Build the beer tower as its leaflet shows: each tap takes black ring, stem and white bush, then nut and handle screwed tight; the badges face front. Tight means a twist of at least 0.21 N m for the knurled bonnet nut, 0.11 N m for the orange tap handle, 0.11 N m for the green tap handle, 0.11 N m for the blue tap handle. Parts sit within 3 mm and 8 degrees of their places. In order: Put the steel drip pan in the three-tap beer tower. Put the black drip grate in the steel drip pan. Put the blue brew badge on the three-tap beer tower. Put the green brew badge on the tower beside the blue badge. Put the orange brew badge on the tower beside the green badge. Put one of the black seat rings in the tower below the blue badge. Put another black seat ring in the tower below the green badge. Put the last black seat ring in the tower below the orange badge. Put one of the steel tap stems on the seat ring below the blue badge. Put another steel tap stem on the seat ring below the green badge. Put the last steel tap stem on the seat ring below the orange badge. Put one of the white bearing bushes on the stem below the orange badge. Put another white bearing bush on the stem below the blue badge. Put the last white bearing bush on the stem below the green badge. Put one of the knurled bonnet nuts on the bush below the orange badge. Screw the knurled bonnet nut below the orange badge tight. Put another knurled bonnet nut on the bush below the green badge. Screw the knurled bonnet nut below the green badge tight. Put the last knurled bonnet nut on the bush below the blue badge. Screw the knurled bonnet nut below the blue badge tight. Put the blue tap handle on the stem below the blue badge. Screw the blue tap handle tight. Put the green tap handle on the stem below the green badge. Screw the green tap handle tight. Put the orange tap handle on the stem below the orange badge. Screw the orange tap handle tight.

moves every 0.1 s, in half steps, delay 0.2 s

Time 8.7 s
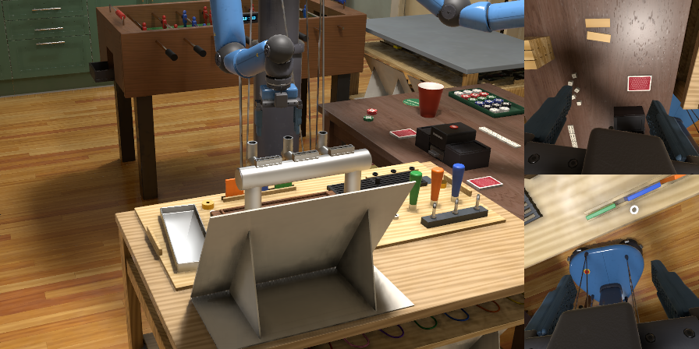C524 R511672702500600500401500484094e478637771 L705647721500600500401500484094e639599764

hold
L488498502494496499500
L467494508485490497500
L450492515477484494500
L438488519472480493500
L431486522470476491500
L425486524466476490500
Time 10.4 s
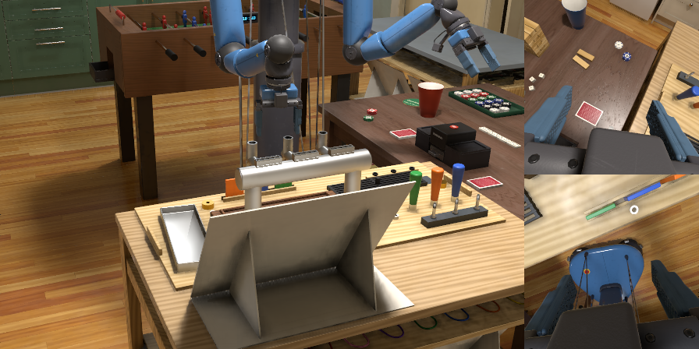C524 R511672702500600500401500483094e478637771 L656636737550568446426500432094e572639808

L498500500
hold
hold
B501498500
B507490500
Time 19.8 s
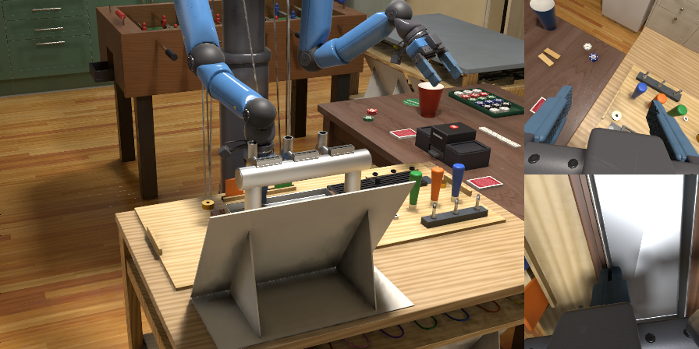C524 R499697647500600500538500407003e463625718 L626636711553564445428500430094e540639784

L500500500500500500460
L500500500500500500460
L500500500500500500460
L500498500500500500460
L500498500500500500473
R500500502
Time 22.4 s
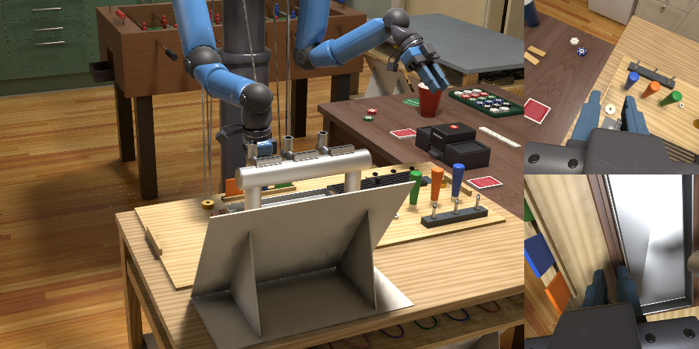C524 R497688654504600501528500404016e459630725 L621642708547565441421501438028e536638786

R492494512500504498500
R498498502500502500500
R502500498
hold
hold
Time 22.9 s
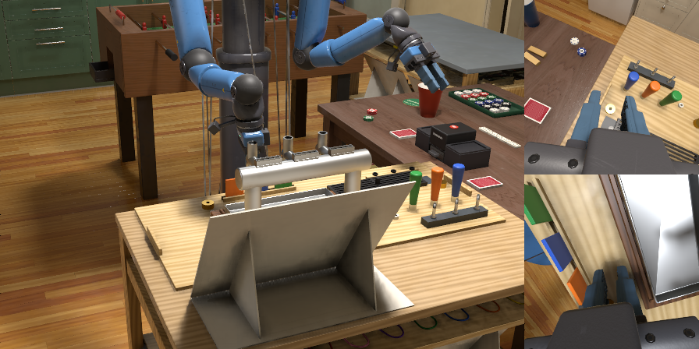C524 R495685658506600501521500402016e456632729 L621641708547565441421501438028e536638786

hold
R477488506501514494500
R459478509502526489500
R468486506501520494500
R488496502
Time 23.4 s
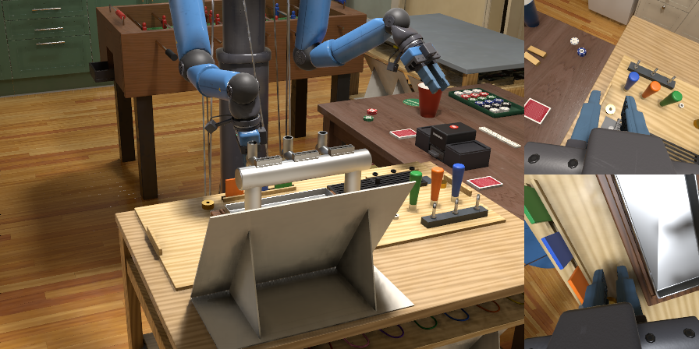C524 R491683659511599501511500401016e453633731 L621642708547565441421500438028e536638786

R498500500
hold
hold
hold
R478490504501514494500
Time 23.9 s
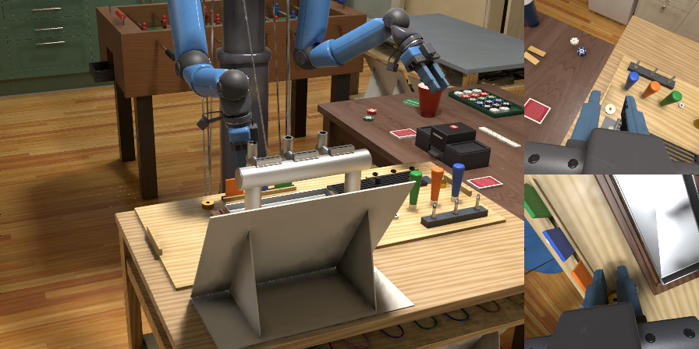C524 R490683659511599501508500400016e452634732 L621642708547565441421500438028e536638786

R461480507500526490500
R470486505501518494500
R490496502
R500498500500500500500
hold
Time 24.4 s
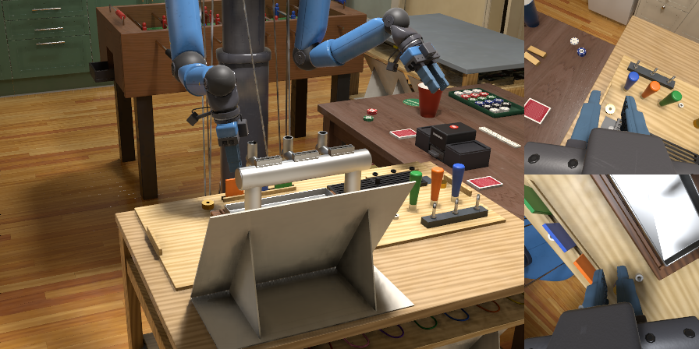C524 R484680660516599500496500400016e449635735 L621641708547565441421501438028e536638786

hold
R478490502499514494500
R458480505498526490500
R467484508499520494500
hold
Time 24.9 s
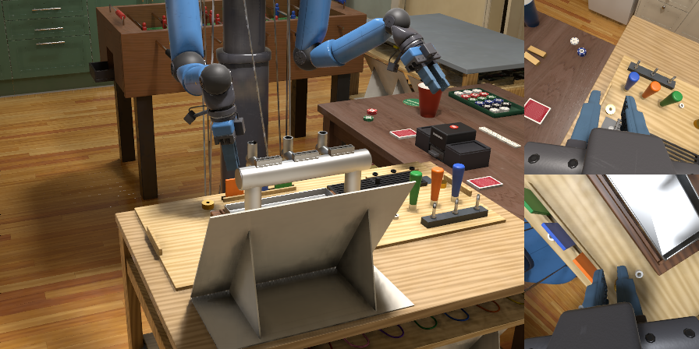C524 R480678661519598497486500401016e447636738 L621642708547565441421500438028e536638786

hold
hold
hold
hold
R476488502499516494500
